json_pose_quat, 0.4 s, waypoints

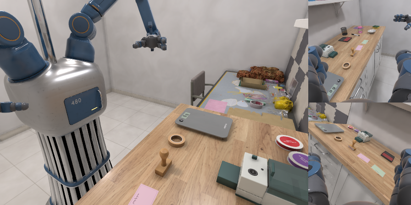R 309 -318 219, 81 58 -7, 57 -76 30, 115, tips 0 -72 116, 15 70 117, -15 70 117. L 372 258 317, 44 -89 -8, -90 -44 -5, 109, tips 0 67 117, 15 -64 118, -15 -64 118. Camera 808 -429 412, -46 77 -43, 86 52 0
{"right": {"position": [0.309, -0.318, 0.219], "rotation": [0.107, -0.653, -0.330, -0.673], "gripper": 0.115, "thumb": [0.000, -0.072, 0.116], "index": [0.015, 0.070, 0.117], "middle": [-0.015, 0.070, 0.117]}, "left": {"position": [0.372, 0.258, 0.317], "rotation": [0.342, 0.614, -0.406, 0.584], "gripper": 0.109, "thumb": [0.000, 0.067, 0.117], "index": [0.015, -0.064, 0.118], "middle": [-0.015, -0.064, 0.118]}}

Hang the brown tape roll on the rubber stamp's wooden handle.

{"left": {"position": [0.430, 0.207, 0.294], "rotation": [0.289, 0.690, -0.385, 0.541], "gripper": 0.083, "thumb": [0.000, 0.051, 0.117], "index": [0.015, -0.050, 0.119], "middle": [-0.015, -0.050, 0.119]}}
